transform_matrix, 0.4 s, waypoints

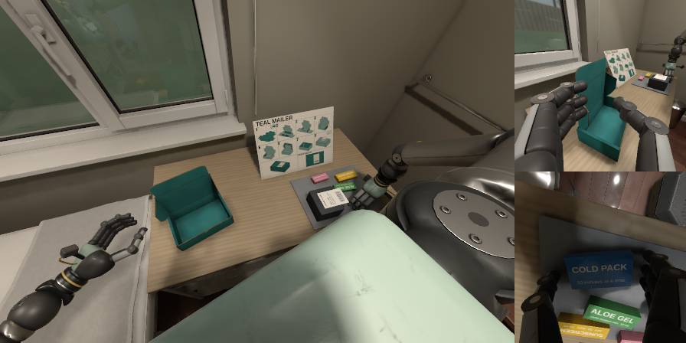R 230 -681 29, 1 -1 -100, -8 100 -1, 123, tips 0 -71 145, 23 70 146, 0 69 147, -23 70 147. L 471 177 256, 46 -88 -8, -89 -46 -7, 38, tips 0 29 145, 23 -28 147, 0 -27 146, -23 -27 147. Base. Head -30 52. Camera 117 -38 779, 53 -31 -79, -50 -87 0
right matrix: -0.996 -0.084 0.005 0.230 -0.084 0.996 -0.005 -0.681 -0.005 -0.005 -1.000 0.029; gripper: 0.123; thumb: 0.000 -0.071 0.145; index: 0.023 0.070 0.146; middle: 0.000 0.069 0.147; ring: -0.023 0.070 0.147
left matrix: -0.027 -0.887 0.462 0.471 -0.106 -0.457 -0.883 0.177 0.994 -0.073 -0.081 0.256; gripper: 0.038; thumb: 0.000 0.029 0.145; index: 0.023 -0.028 0.147; middle: 0.000 -0.027 0.146; ring: -0.023 -0.027 0.147
base: 0.000 0.000 0.000
head: -0.522 0.908

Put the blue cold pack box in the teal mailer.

right matrix: -0.996 -0.084 0.004 0.230 -0.084 0.996 -0.005 -0.680 -0.003 -0.005 -1.000 0.029; gripper: 0.101; thumb: 0.000 -0.059 0.145; index: 0.023 0.057 0.147; middle: 0.000 0.058 0.147; ring: -0.023 0.057 0.147
left matrix: -0.027 -0.887 0.462 0.472 -0.104 -0.457 -0.883 0.176 0.994 -0.072 -0.080 0.256; index: 0.023 -0.028 0.146
